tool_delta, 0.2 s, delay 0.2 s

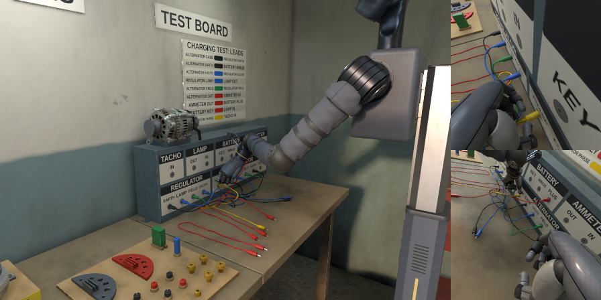R 403 294 1415, 0 98 -20, -100 0 -2, 8, tips 17 30 107, 18 64 107, 6 44 74, -10 41 66, -21 39 59. L -7 416 1271, -22 85 48, 64 -25 73, 9, tips 17 -30 106, 18 -64 107, 6 -43 74, -10 -41 66, -22 -39 59. Base. Camera 496, 0 21 98, 100 0 0

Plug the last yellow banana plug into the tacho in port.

R535532530508499454499t499500500i500500500m500500500r500500500l500500500 L497501445483488539499t500500500i500500500m500500499r500501500l500500500 B500500500
